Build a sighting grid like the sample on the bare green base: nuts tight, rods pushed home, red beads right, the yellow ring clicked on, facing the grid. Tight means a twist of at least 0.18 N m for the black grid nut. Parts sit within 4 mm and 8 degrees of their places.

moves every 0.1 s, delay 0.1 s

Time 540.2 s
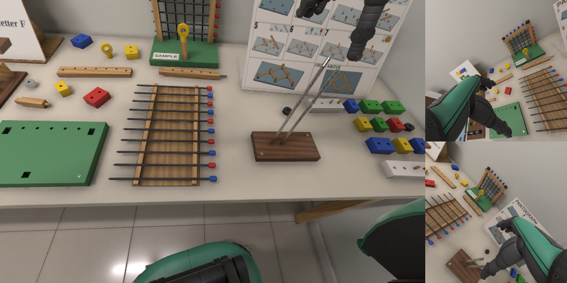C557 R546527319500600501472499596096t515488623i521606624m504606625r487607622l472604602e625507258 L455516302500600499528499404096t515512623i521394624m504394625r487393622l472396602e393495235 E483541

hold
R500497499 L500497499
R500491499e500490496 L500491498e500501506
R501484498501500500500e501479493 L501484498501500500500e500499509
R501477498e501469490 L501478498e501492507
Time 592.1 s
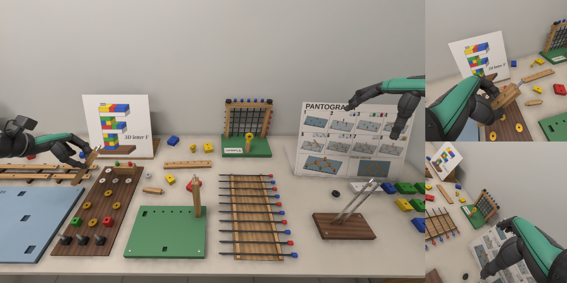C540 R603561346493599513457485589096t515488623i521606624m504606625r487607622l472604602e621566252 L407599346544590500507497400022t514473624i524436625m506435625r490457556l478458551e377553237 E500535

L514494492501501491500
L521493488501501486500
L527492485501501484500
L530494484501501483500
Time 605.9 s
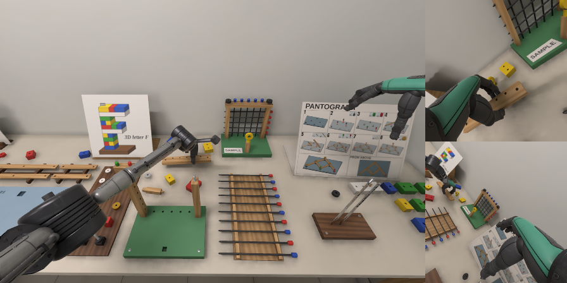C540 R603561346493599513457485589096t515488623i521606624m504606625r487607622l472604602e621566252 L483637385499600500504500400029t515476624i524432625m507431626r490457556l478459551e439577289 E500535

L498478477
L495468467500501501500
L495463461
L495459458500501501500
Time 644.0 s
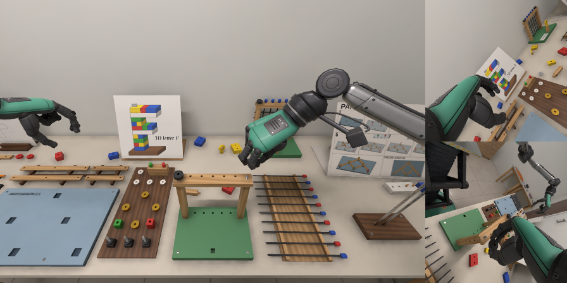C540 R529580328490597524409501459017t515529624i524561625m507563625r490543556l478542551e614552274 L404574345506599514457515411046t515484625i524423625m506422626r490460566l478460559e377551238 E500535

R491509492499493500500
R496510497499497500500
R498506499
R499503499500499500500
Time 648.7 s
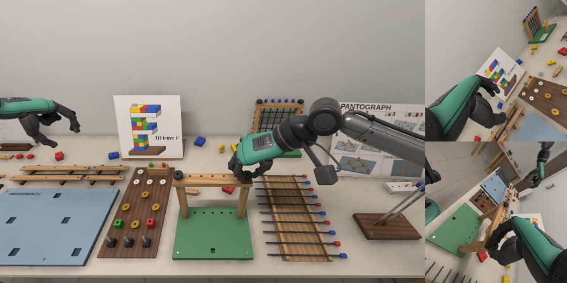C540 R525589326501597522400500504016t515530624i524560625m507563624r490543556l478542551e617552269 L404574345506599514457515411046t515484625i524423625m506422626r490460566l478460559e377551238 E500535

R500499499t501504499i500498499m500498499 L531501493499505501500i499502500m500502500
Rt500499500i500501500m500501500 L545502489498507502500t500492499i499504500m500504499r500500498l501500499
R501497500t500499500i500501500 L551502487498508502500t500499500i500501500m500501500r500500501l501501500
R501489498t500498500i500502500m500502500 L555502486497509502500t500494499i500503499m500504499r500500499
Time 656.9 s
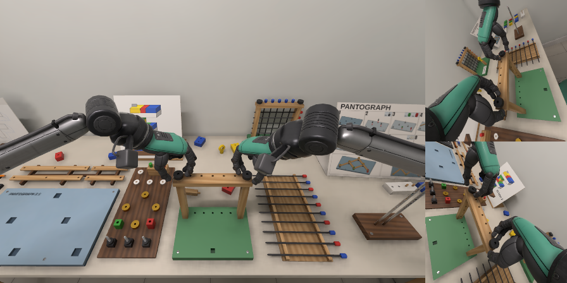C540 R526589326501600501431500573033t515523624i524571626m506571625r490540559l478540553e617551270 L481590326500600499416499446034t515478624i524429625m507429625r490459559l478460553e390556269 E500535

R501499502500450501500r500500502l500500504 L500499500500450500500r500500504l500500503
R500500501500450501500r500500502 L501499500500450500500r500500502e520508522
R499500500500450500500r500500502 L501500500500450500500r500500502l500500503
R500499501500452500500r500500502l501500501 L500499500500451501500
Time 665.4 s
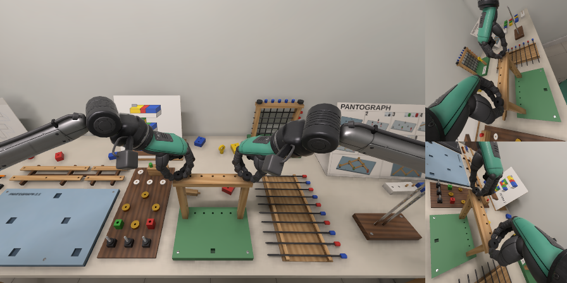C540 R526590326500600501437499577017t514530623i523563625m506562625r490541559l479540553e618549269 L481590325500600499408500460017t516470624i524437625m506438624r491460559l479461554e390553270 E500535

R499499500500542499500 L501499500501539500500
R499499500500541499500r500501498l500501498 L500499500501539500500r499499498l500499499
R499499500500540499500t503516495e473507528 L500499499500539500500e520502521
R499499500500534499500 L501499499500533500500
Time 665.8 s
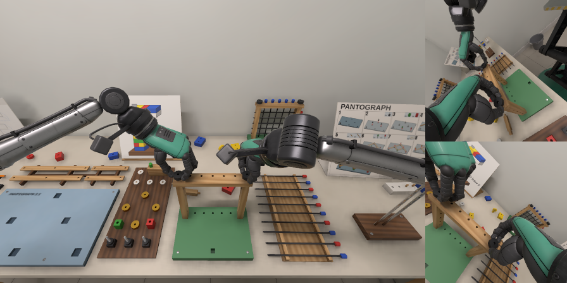C540 R526589326500600501489499599017t515531624i523564625m506562625r490542557l478541552e612553276 L481590326501600500401501514017t515470624i523437625m506438624r490459557l479459552e395556276 E500535

R499499500500526499500t503514496i499492498r500501499 L501499499500525500500
R499499499500515499500i499493498m499493497 L501499499500514500500t499482494i499510497m500505498r500498499l500499499
hold
Rt503513496 L500499499500501501500
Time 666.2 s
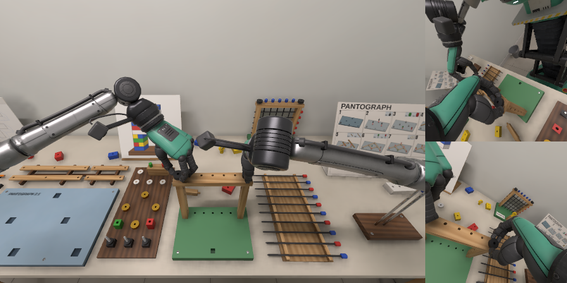C540 R526589326500600502521498598017t515531624i524564625m506562625r490543556l478542551e604555283 L481590325501600500409501542017t515470624i523437625m506438624r490457556l478458551e401556282 E500535

L500499499
hold
R500499500499499500500t502509497i499495498m500495498 L501499499500499500500t500487496i499507498m500504499
R500499500499495500500t501503499i500498499m500498499 L500499499500495500500t500495499i500503500m500501500
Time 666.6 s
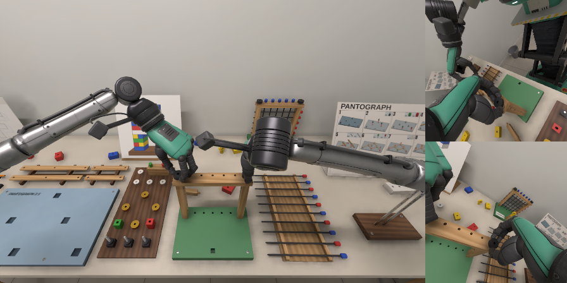C540 R525589326500600502521498598017t515531624i523564625m506562625r490543556l478542551e603555283 L481590326501600500410501543017t514470624i523437625m506438624r490457556l478458551e402556282 E500535

R500500499499487500500t500499500i500501500m500501500 L500499499500487501500t500501500i500499500m500499500
R500500499499474499500t500499500i500501500m500502500 L500500499500474501500t500501500i500499500m500499500
R500500499499461499500t500499500i500502500m500502500 L500500499500462501500t500501500i500498500m500498500
R501500499500455500500t500498500i500503500m500503500e529488472 L500500499500456500500t500502500i500497500m500497500e475492476
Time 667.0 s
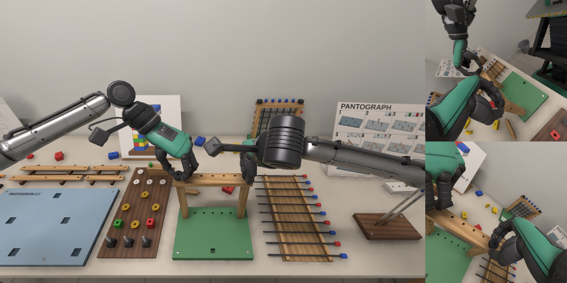C540 R525589326501600501495499600021t515529624i523565625m506564625r490543556l478542551e607554280 L481590326500600500402501518021t514472624i523436625m506437624r490457556l478458551e399556279 E500535

R501500499500454501500t500494500i500506500m500507500r500499501l500499501 L500500499500455500500t501505500i500494500m500494500r500501501l500501501
R501500500500453501500t500494500m500508500r500499502 L500500499500455500500t501506500i500494500m500494500r500501502
R501500500500453501500m500506500r500498506l500499504 L500500499500455500500m500495501r500502506l501502505
R501500501500453501500r500499504 L500500500500454500500t501502500m501497501r500501504l501501503
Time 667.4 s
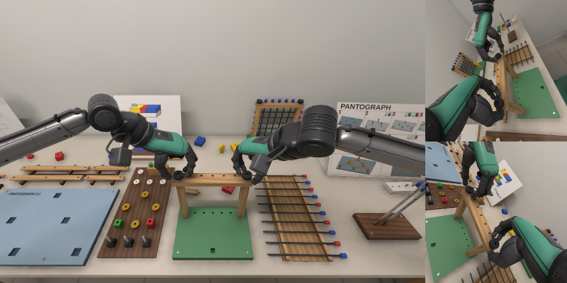C540 R526589326501600501435499576033t514523624i523571625m506571625r490542557l478541552e617550271 L481590325500600500410500456032t514477624i524430626m506431625r490458557l478459552e390553271 E500535

R501499501499453500500m501500500r500497504l501499506 L500500500500454500500r500502507l501502506
R500499501499452500500r500498503 L500500500500454500500r500501505
R500499501499452500500r500499503l501499504 L500500500500454500500m500499500r500501505l500501504
R500500501500452501500r500500502 L500500500500454500500r500500502
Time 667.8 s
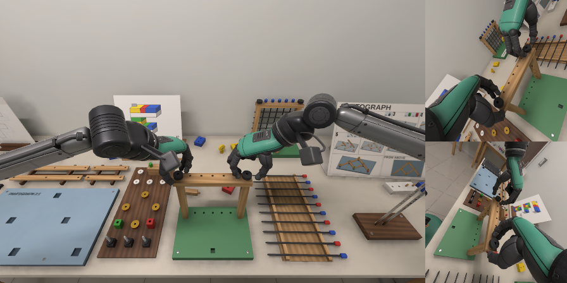C540 R526589326501600501402500520034t514522624i523571625m506572625r490539563l478540558e616550272 L481590325500600499454499411034t515478624i524429626m507429625r490460564l479461558e390553271 E500535

R500500500500454501500r500500502e476503525 L500500500500455500500e527508526
R500499500500461500500r500501502l500500501 L500500500500462501500
R500498500500470500500 L499500500500471501500
R500500499500483500500 L500500499499484501500
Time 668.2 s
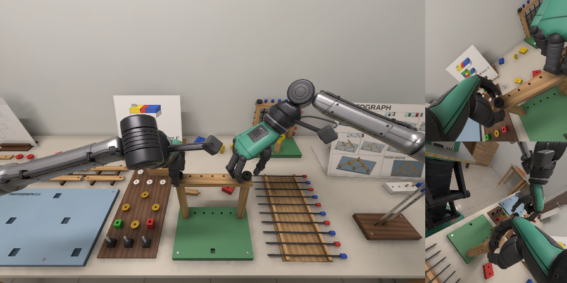C540 R526589326500600501408500461034t514522624i523572625m507572625r490539565l479539559e607552281 L481590325501600499510499400035t515478624i524429626m506428625r490460566l478461559e399557280 E500535

R500500500 L500500499499494501500
R500500500500499499500
hold
hold
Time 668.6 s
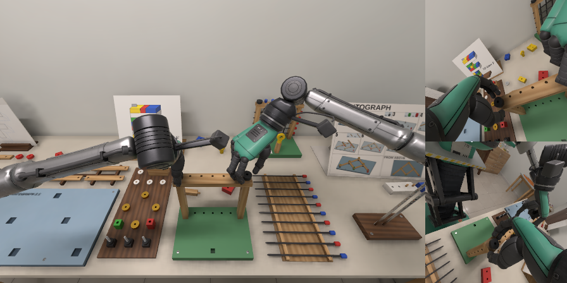C540 R526589326500600501412500452034t514522624i523572625m507572625r490540566l478539560e604552284 L481590325500600499519499402035t515478624i524429626m506428625r490460566l478461559e403558283 E500535

hold
hold
R500499500500503500500t501504500i500495500m500495500 L500500500500501500500t500495500i500506500m500505500
R500500499501505500500t501509500i500491500 L500500500500503500500t500491500
R500500499501505500500t500506500i500496500m500495500 L499500500500504500500t500496500i500506500m500505500
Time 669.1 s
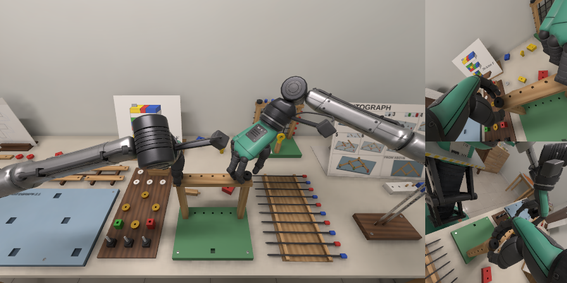C540 R526589326500600501411501454031t515524624i523569625m507570625r490540566l478539560e604552283 L481590325500600499518499402030t515476624i524431626m506430626r490460566l478461559e403558283 E500535

R500500500500504500500i500496500m500495500 L500499500501504500500t500497501i500505500m500506500
R499499500500507500500t500502500i500497500m500495500 L500499500501507500500t500497500
R500500500500512500500 L500500500500512500500t501493499i500504499m500503499
R500500499500520500500t501505499i500499500m500498499l500500499 L500500500499521500500t501486496i499507498m500505498r500500497l501499498
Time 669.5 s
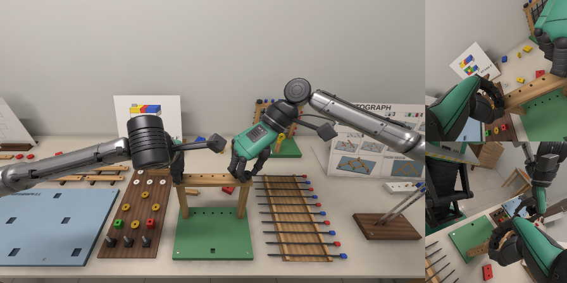C540 R526589326500600501407501462020t515528624i524563625m507564626r490540566l478539560e606552282 L481590325500600499510499400021t515472625i524436626m506436626r490460566l478461559e402558281 E500535

R500500499500527500500t501513496i499496498m499495497r500500497l501500497 L500500500500529500500t501485495i499508497m500506497
R500500500500534500500t502519494i499494497m499492496 L500499500500536499500r500500497l501499497
R500500500500539501500r500500497e520492479 L500499499500541499500i498509497m499507497r500500497e477488478
R500500499500541501500t502514496i499494499m500491497r500500497l501500498 L500499500500543499500t501485495r500500497l500500498
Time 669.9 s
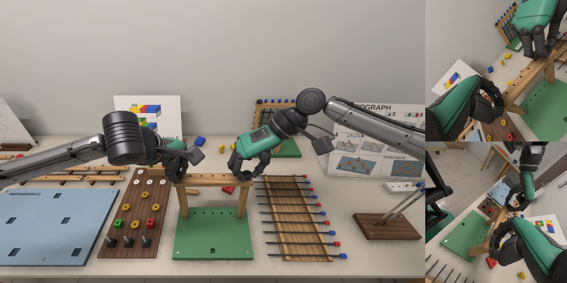C540 R526590326501600501400501502017t515531623i523562624m506564625r490540563l479539557e612552276 L481590325499600499467499406018t516469624i524437625m506437625r490460563l479460557e394555275 E500535

R500499499500541501500t501512497i499495499m500492497r500500497l500500498 L500499500500544499500t501484495i498509497l500500498
R500500499500541500500t501514496i499494499m500491497l500500498 L500499501500544499500m500507497r500500497l500500498
R500500500500542500500t502516495i499493498m499490496r500500497l500500498 L500498501500543499500t500484495l500499498
R500500500500542500500t502517495l500501498 L500498501500543499500
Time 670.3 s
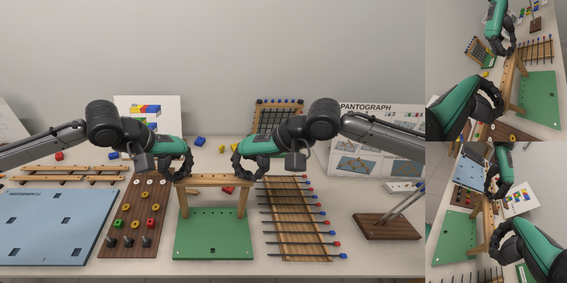C540 R526590326500600501418500557017t515531624i523562625m506564625r490540560l479539555e618549270 L481590325499600499419499442017t516469624i523437625m505437624r490460560l479460554e389552270 E500535

R500500500500542500500r500501497l500501498 L500499500500544499500r500499498l500499498
R500500500500542500500l500501498 L500499500500544499500
R499499500500542500500e483505521 L501499500500544500500
R499499501500541499500r499501499l500501499 L501499500501544500500r499499499l500499499
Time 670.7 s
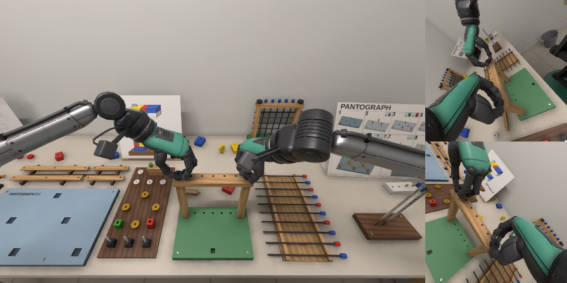C540 R526589326500600501463499593016t515531624i523561625m506564625r491541558l479540552e616550272 L481590325501600499400501499017t515469624i523437625m506437624r490459557l478459552e393554274 E500535

R500499501500540499500 L500499500501542500500e525501524
R500499501500534499500 L500499500500536500500
R500499500501526499500t501515495i499494498r500501499l500501499 L500499500500527500500t500484495r500499499
R500499499500515499500t501512496i499495498m500492497 L500499499500515500500
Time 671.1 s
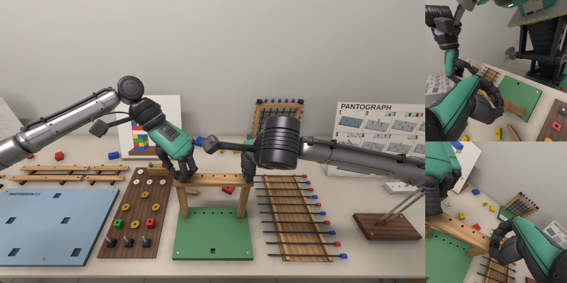C540 R526589326500600501513499599016t515531624i523561625m506564625r490541557l478541552e606553281 L481590325501600500414501551017t515469624i523437625m506437624r490458557l478458551e403555283 E500535

R500499499500506500500t501510497i500496499m500493498r500501499 L500499499500506500500
Ri500497499r500501499
Rt501511497
Ri499496499
hold
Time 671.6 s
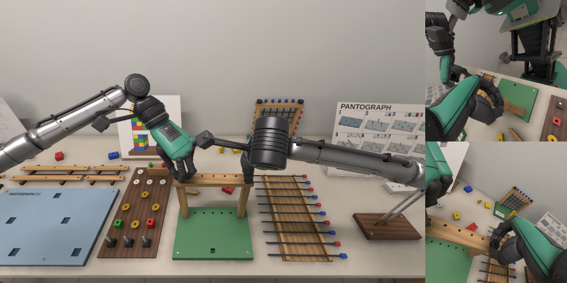C540 R526589326500600501522499597017t515531624i524562625m506564626r490543556l478542551e603554284 L481590325501600499419501559017t515469624i523437625m506437624r490458556l478458551e405555285 E500535

R500499500500497500500t500505499i500498500m500496499 L500499500500497500500t500492498i499505499m500503499
R500499500500493500500t501500500i501500500m500499500 L500499500500492500500t500501500i500501500m500501500
R500500499500483500500t500499500i500501500m500501500 L500499499500481500500i500499500m500499500
R500500499500471500500t500499500i500502500m500502500 L500500499500467500500t500501500i500498500m500498500
R501500499500463500500t499498500i500503500m500503500 L500500499500458500500t500501500i500497500m500497500e472494476
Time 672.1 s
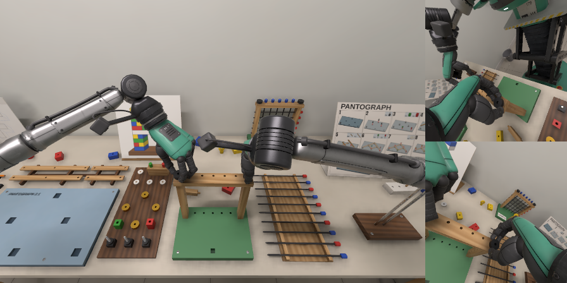C540 R525589326500600501511499599019t515529624i524562625m506565626r490543555l478542551e606553282 L481590325501600500412501548020t515471624i524437625m505436625r490458556l478458551e403555283 E500535

R501500499500460500500t499497500i500503500m500503500 L500499499500455500500t500502500i500497500m500497500
R501500499500459501500t499493500i500507500m500506500r500499504l500498503 L500499500500454500500t500506500i500494500m500494500r500500503l501502502
R501500500500459501500t500494500m500504499l500499503e517490481 L500500500500454500500r500501504l500501503
R500500500500459501500i500505500r500498507l501498506 L500500500500455500500m501496500r500503504l501502505
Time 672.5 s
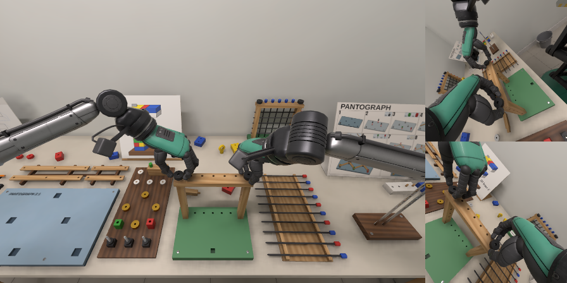C540 R526589326501600501458499591026t515526624i524566625m506569626r490542556l478542551e615550273 L481590326500600500401500489026t514474624i524432625m506432625r490458556l478458551e393553274 E500535

R500500501500459500500r500499504l500500504 L500500499500455499500r500501505l500501503
R500499501500459501500 L500500499500454499500
R501499501499459501500i500501500r500500502l500500502 L500500500500454500500r500500504l500500502
R500500500499459500500r500500502 L500500500500454500500t501501500r500500502
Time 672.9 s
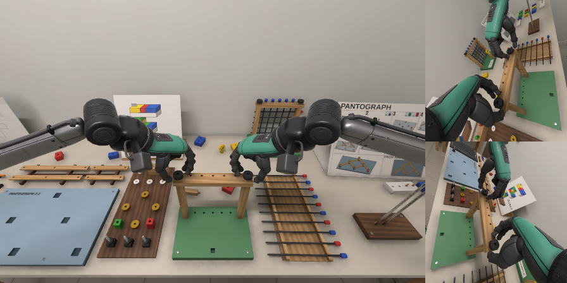C540 R526589326501600502415500553034t515522624i524571625m506572625r490541562l478540557e618548270 L481590325500600499427500432034t514477624i524429626m506428625r490460562l478460556e389551269 E500535

R500500500500459500500r500500502 L500500500500454501500r500500502
R500499500500459500500r500500502l501500501 L500501500500453501500r500500502l500500502e525508526
R500499500500459500500r500500502 L500500500500453501500
R500499501500463500500 L500500500500458501500
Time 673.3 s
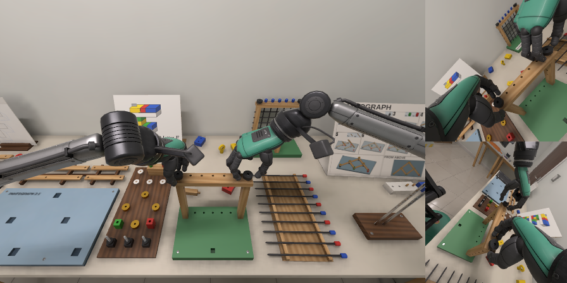C540 R526589326500600501400500498035t515522624i524572625m506572625r490541564l478540558e613550275 L481590325500600499483499401035t515478624i524429626m506428625r490460565l478460558e395554276 E500535

R500500500500470500500l500499501 L500500500499466501500l501500501
R500500500500480500500 L499500500499477501500l501501501
hold
R500500500501497499500 L500500499500497501500
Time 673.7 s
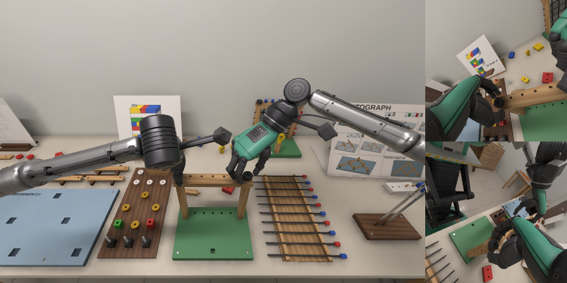C540 R526590326500600501410500456035t515522624i524572625m506572625r490540566l479539559e605552282 L481590325500600499531499405035t515478624i524429626m506428625r490460566l479460559e406558284 E500535

L500500499
R500499499500500500500
R500500500t500505500i500495500m500496500 Lt500495500i500505500m500504500
R500500500500501500500t500510500i500490500 L501500500500501500500t500491500
